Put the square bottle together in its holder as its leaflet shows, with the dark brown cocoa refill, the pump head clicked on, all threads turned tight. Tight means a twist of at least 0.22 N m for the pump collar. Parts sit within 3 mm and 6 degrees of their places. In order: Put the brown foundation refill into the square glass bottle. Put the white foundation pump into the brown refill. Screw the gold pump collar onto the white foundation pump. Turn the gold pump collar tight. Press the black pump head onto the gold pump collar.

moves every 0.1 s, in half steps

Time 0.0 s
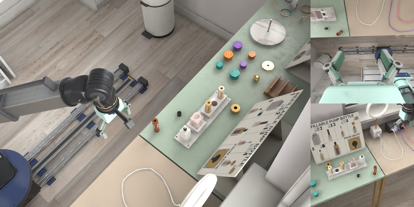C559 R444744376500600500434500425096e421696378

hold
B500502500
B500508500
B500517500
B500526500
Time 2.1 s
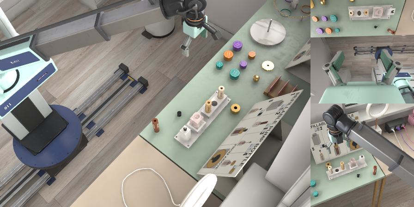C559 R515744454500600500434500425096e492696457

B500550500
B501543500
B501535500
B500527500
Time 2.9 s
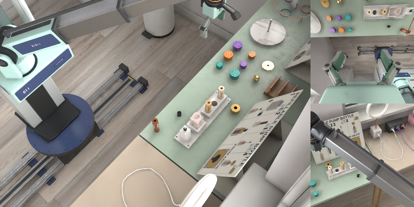C559 R530744472500600500434500425096e507696475

hold
hold
hold
hold
R490508489500500500460
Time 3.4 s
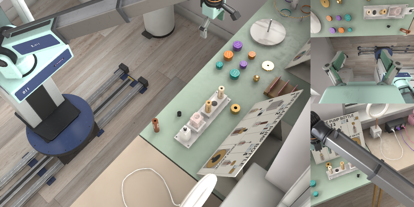C559 R530744472500600500434500425096e507696474

R476518477500500500460
R456536456500500500460
R441548443500500500460
R424560428500500500476
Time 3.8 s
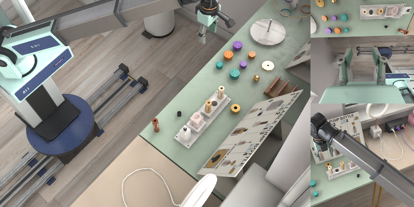C559 R524749466500600500434500425056e501701469

R415564420
R412568417
R412568417500502500500
R413570415
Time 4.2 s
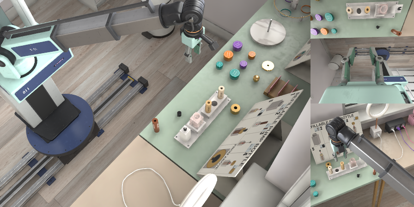C559 R511759454500600500434500425042e486712457

R413570415
R413568415
R412568417
R411568415
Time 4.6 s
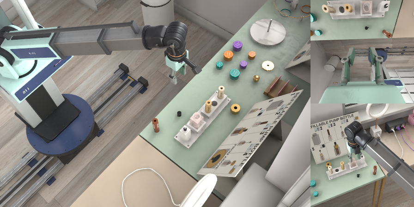C559 R495772437500600500434500425042e472723444

R411570415
R413568415
R415572418
R422578426
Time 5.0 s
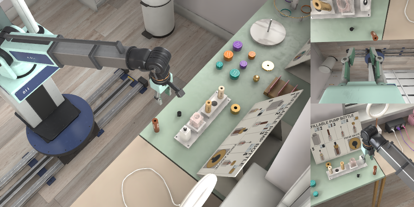C559 R479785422500600500434501425042e457734432

R435586439498502501500
R458584460
R479572478
R493544492
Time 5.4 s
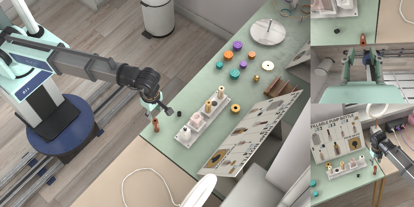C559 R470799414500600500433500426042e449747425

hold
hold
hold
hold
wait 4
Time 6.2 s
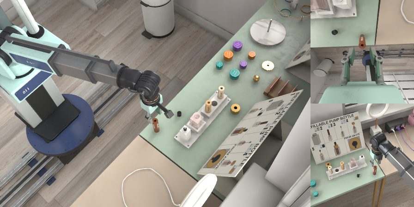C559 R470801414500600500433500426042e448749425

R500516500
R500530500
R498542501
R499542503
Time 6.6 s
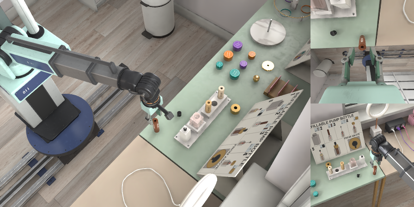C559 R470805414500600500433500426042e448752425

R499538503
R500532500
R500520500
R500510500
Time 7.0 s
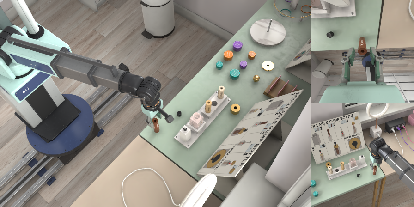C559 R470811414500600500433500426042e448757425

hold
hold
hold
R500500500500500500478
hold
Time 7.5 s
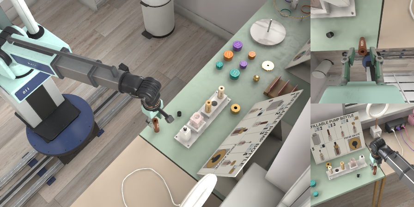C559 R470812414500600500433500426042e448758425

hold
hold
hold
hold
R502484499502500499494
